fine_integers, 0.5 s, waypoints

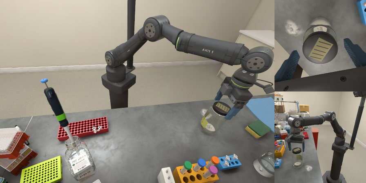R 119 714 163, 1 0 -100, 86 51 1, 99. Camera 655 608 566, -63 -40 -66, -57 82 6
11932,71421,16307,15458,27315,82,9865

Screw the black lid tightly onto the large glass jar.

11596,68759,22562,15666,27269,36,9804
